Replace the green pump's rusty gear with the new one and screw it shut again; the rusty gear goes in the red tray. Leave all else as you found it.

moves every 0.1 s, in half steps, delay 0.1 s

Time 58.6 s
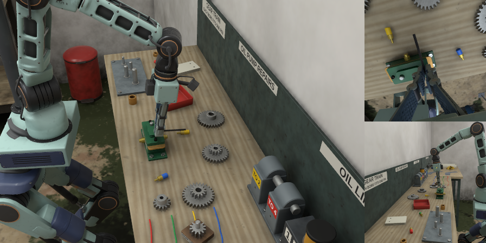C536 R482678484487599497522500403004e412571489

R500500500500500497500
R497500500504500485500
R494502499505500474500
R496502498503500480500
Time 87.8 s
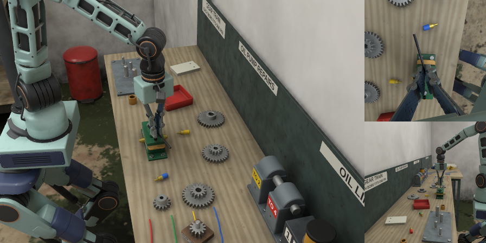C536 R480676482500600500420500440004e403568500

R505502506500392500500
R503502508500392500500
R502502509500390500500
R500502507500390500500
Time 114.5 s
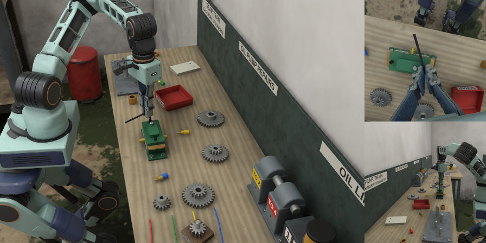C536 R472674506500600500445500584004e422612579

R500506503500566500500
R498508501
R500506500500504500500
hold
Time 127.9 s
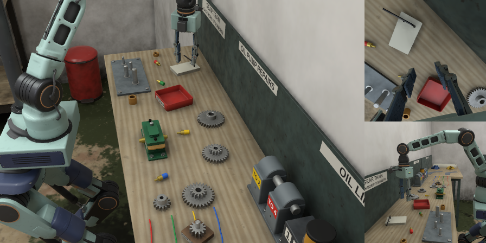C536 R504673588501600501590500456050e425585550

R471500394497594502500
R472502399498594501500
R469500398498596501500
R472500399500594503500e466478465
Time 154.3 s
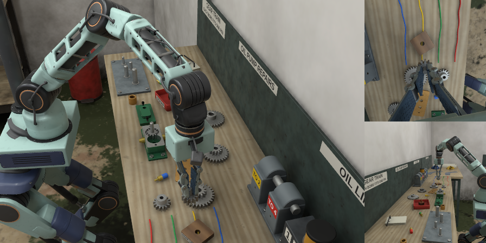C536 R502672422501600499409500460011e453594492

R460500610500510503500
R459498608500510503500
R460498610501508502500
R459500608502508503500
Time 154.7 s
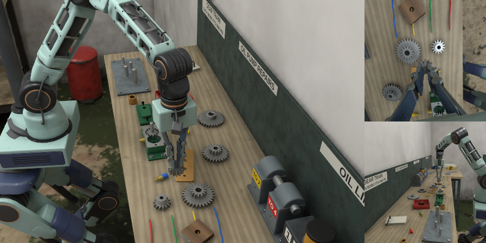C536 R494672447500600499406500466011e440581511

R459500608502510503500e421466542
R459498608501510502500e413466530
R460498607501508502500e407468510
R460502607503506500500e401468474
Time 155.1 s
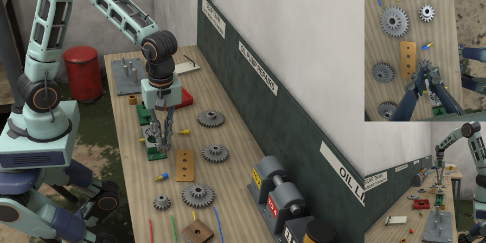C536 R485672470500600499404500473011e421573520

R463514598501506502500e414476449
R468528581
R483538548501502502500
R495540516
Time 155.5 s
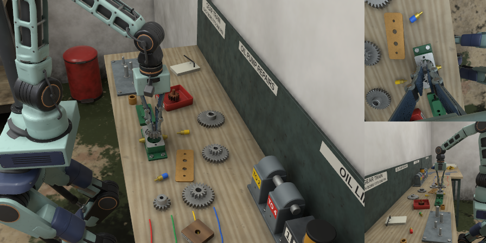C536 R478676490500600499403499476011e402567512

R500524503
R500506500
hold
hold
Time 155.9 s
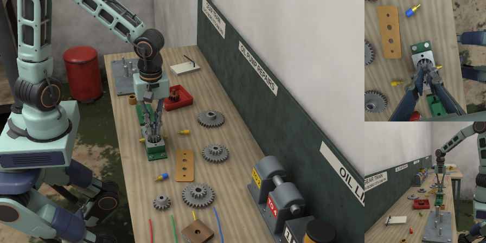C536 R477681491499600499403499476011e405568515

R502504499500502500500
R502508499
R500512500500502500500
R500516500
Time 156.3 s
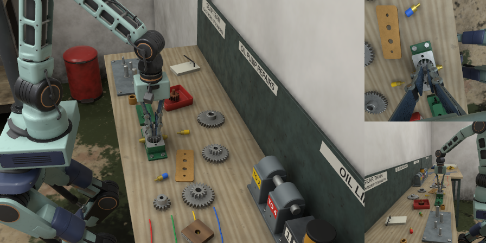C536 R478682491499600499403499477011e406568516

R500520500
R502520499
hold
R502504499
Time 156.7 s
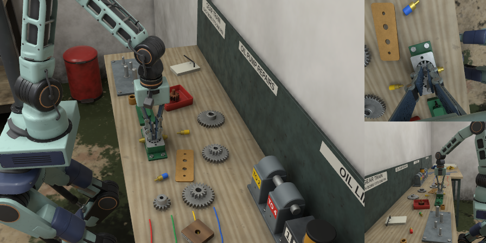C536 R477686491499600500402499478011e409569519

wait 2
R502504499499500498540
R502504499499500498540
R500504500500500500540
R498502501500500500540
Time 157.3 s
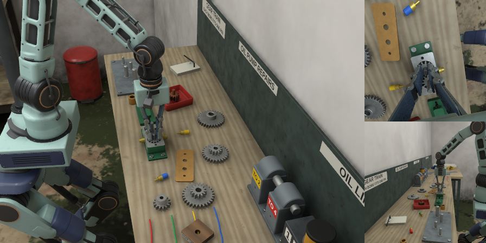C536 R478686491500600499402500478019e409569519

R500500500500500500537
hold
R500500500
hold
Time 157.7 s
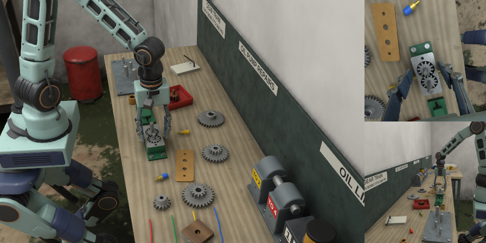C536 R478686491500600499402500478068e409569519

R500486500
R500460500
R513444490500504500500
R534444469500512500500
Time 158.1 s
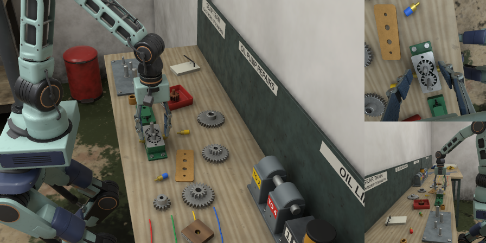C536 R478683491500600499402500478068e406568516

R560460447500518500500
R578482431500522500500
R585510426501524502500
R575538434500522500500
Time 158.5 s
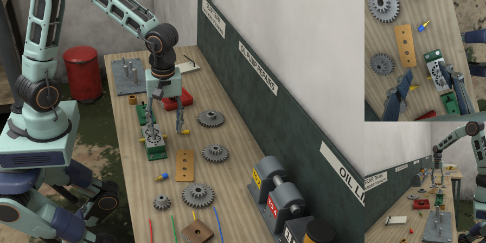C536 R489673480500600499400500491068e419572523

R553552450499516498500
R526554475
R508538491500502497500
R502516499499502498500
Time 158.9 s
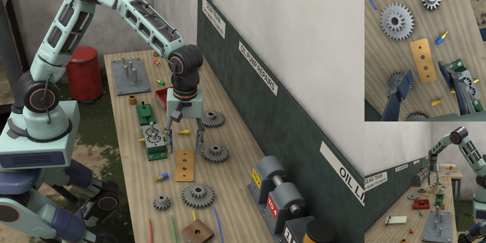C536 R501683469499600500400499502068e439582523

hold
R500500503499500498500
hold
hold
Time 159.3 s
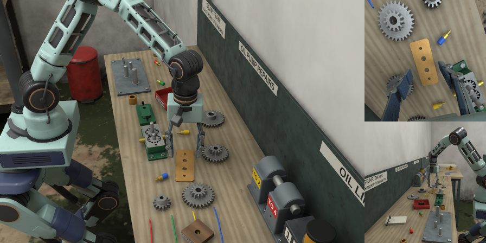C536 R501685469499600500400499503068e440583523

R500524500500500500496
R500546500
R500546500e524518505
R500536497
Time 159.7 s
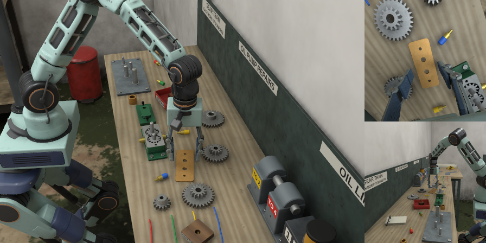C536 R501690469500600500400500503064e442584523

R500520500
hold
R498500501
R500500500
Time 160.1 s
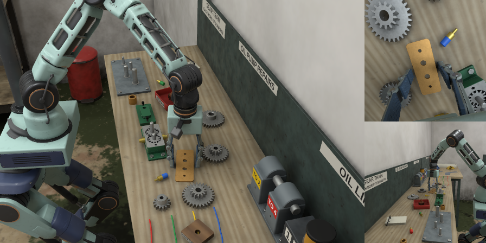C536 R501695469500600500400500503064e444586524

R500500500500500500478
hold
hold
hold
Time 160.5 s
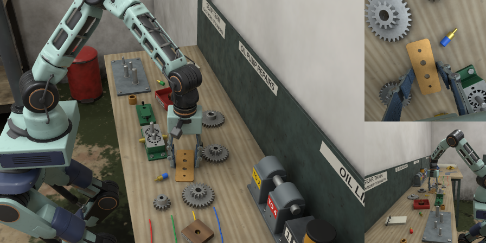C536 R501695469500600500400500503055e444586524

hold
hold
R500496500
R500476500
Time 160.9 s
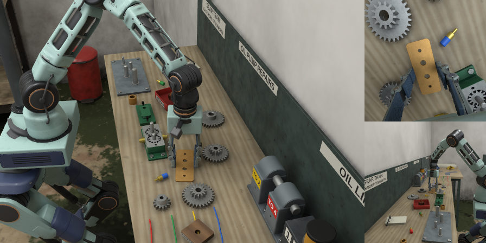C536 R501695469500600500400500503053e444586524

R498452501500498500500
R494436505500494500500
R487428512500490500500
R474432529500486500500
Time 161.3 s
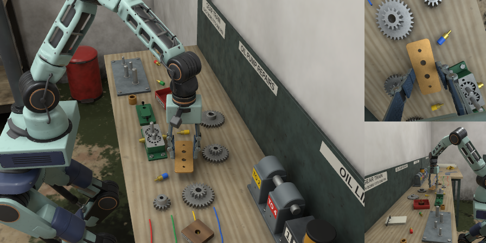C536 R500685470500600499400500500053e439583524

R458442544500482500500
R441460562500480500500
R431478572500480500500e394458485
R430492573501482502500e394464462
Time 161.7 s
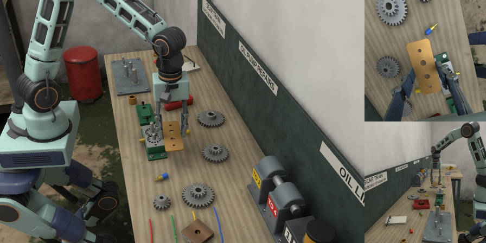C536 R490674481501600499401501486053e421573523

R435498566501486502500
R449506548501492502500
R468510531
R486508518
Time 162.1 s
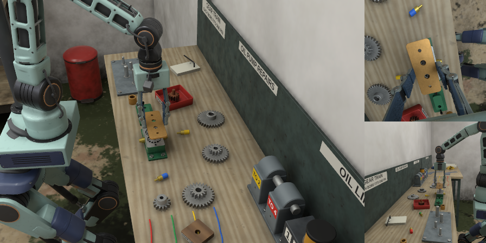C536 R478675494501600499403500477053e400567509

hold
hold
hold
hold
R498504501
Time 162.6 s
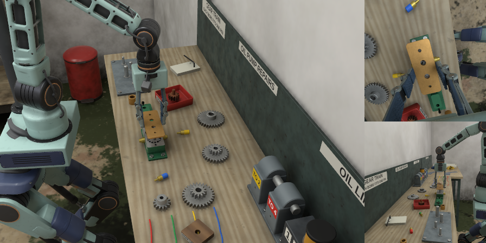C536 R477676495500600499403500477053e398567505

R497510500
R498518501
R500524500
R502528499
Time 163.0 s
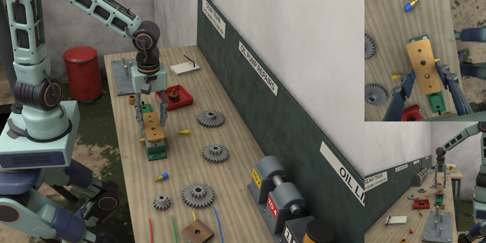C536 R476678496500600500403500478053e399567508

R500526500
R500526500
R500524500
R500514500
